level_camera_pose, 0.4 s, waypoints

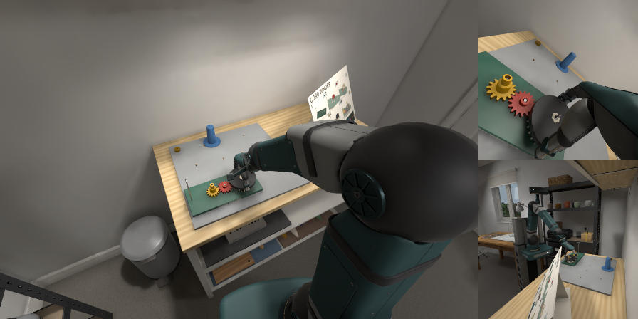R 10 568 474, 0 100 -1, -30 1 95, 96, tips 14 -8 124, 22 106 124, 4 105 125. Base. Camera 630, 0 71 71, 100 0 0
R502642369500600499470501595096t500500500i500500500m500500500 B500500500

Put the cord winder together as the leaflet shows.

Rt500492498i500508496m500508497
